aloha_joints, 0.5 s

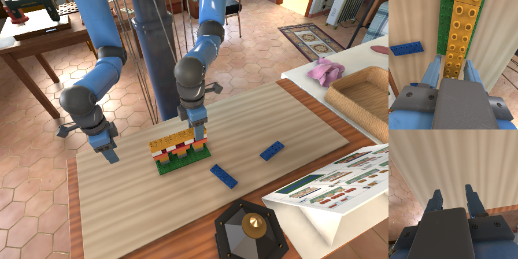R joints 21 -5 112 0 -107 -108, 380 -330 897, 0 0 -100, 100 -4 0, 48. L joints -37 15 91 0 -106 -55, 438 -55 915, 0 0 -100, -100 4 0, 48. Torso joints 762. Base. Camera 857 -210 1432, -62 22 -75, 41 91 -7
[-0.649, 0.269, 1.582, -0.002, -1.847, -0.966, 0.51, 0.364, -0.081, 1.953, 0.001, -1.874, -1.891, 0.51, 0.762, 0.000, 0.000, 0.000]

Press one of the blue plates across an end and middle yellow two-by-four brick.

[-0.638, 0.285, 1.652, -0.002, -1.932, -0.978, 0.51, 0.364, -0.082, 1.953, 0.001, -1.873, -1.891, 0.51, 0.762, 0.000, 0.000, 0.000]
